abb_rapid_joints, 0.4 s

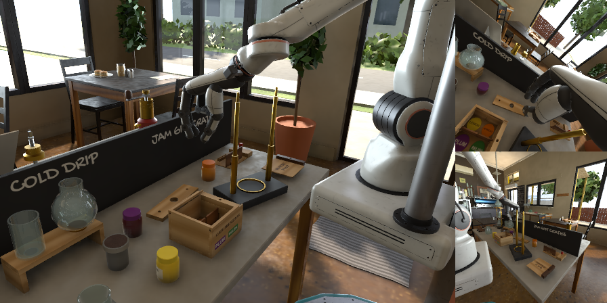R joints -54 -7 130 -67 39 74, 431 354 1030, 14 3 -99, 96 23 14, 17, tips 21 47 176, 33 85 178, 9 86 178, -14 57 94, -30 55 85. Torso joints 514. Base. Camera -212 884 1322, 66 -65 -38, -69 -72 4
MoveAbsJ [-54.2,-7.0,129.9,-67.0,38.9,73.6], vmax, fine, tool0;
g_MoveTo 17.4;
Set_thumb [21.5,46.9,176.5];
Set_index [33.5,85.3,178.3];
Set_middle [9.0,85.9,177.9];
Set_ring [-13.9,56.7,93.9];
Set_little [-30.5,55.4,84.8];
Set_torso [514.1];
Set_base [0.0,0.0,0.0];

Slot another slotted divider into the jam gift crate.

MoveAbsJ [-44.0,-8.9,121.1,-51.0,39.0,48.5], vmax, fine, tool0;
g_MoveTo 20.7;
Set_thumb [21.5,45.7,176.5];
Set_index [33.5,87.4,178.3];
Set_middle [9.0,87.1,177.9];
Set_little [-30.1,55.5,85.1];
